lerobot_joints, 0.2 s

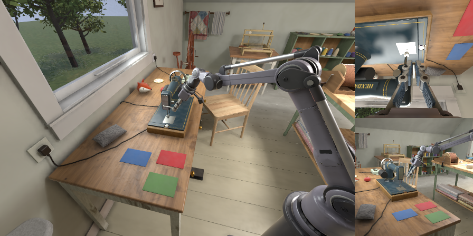R joints 0 45 114 19 68 -43, 672 75 173, 37 30 -88, -63 77 0, 7. Camera 74 434 640, 67 -42 -61, -53 -85 0
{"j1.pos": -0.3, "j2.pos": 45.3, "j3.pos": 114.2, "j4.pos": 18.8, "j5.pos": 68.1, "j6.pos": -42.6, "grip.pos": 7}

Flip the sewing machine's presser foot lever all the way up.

{"j1.pos": -1.1, "j2.pos": 45.2, "j3.pos": 109.7, "j4.pos": 16.8, "j5.pos": 69.7, "j6.pos": -41.8, "grip.pos": 0}
